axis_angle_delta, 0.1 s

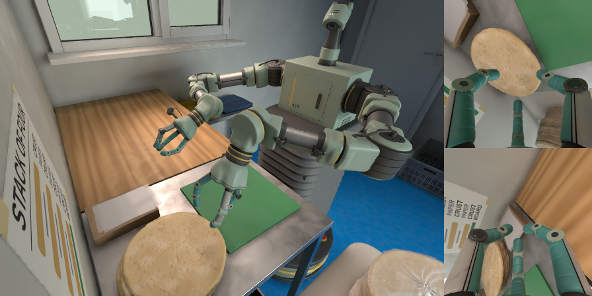R 658 -187 135, 88 -4 -46, -46 2 -89, 22, tips 0 -19 146, 16 10 147, -16 10 147. L 673 150 131, 44 -2 -90, -89 5 -44, 72, tips 0 44 147, 38 -22 147, -38 -22 147. Base. Camera 903 467 583, -52 -65 -55, -79 61 3

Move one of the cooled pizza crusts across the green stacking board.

right position: 0.0 0.1 0.1; rotation: 0.22 0.96 -0.18 0.2; gripper: 2.2; thumb: 0.0 0.1 0.0; index: 0.1 0.0 0.0; middle: -0.1 0.0 0.0
left position: -0.1 0.1 -3.0; rotation: -0.20 0.81 0.55 0.4; gripper: 7.1; thumb: 0.0 0.0 0.0; index: 0.0 0.0 0.0; middle: 0.0 0.0 0.0
base: 0.0 0.0 0.0
